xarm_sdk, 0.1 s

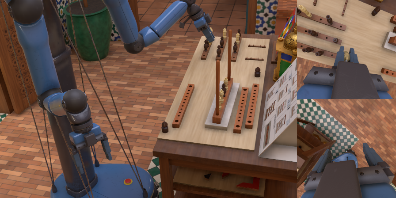R 416 -358 968, 27 -11 -96, -39 -92 0, 94. L 363 577 995, 43 20 -88, 43 -90 0, 17. Base. Camera 1207 -1061 1890, -51 66 -55, 82 56 -8
right.set_servo_cartesian([416.5, -358.0, 967.7, -179.9, -17.1, -23.2])
right.set_gripper_position(850)
left.set_servo_cartesian([363.0, 577.1, 995.4, 179.8, -28.2, 25.4])
left.set_gripper_position(153)
base.move(0.0, 0.0, 0.0)

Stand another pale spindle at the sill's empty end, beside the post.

right.set_servo_cartesian([416.5, -358.1, 967.6, -179.9, -17.0, -23.2])
left.set_servo_cartesian([389.5, 530.3, 990.2, 179.5, -27.3, 27.6])
left.set_gripper_position(0)
base.move(0.1, 0.0, 0.0)
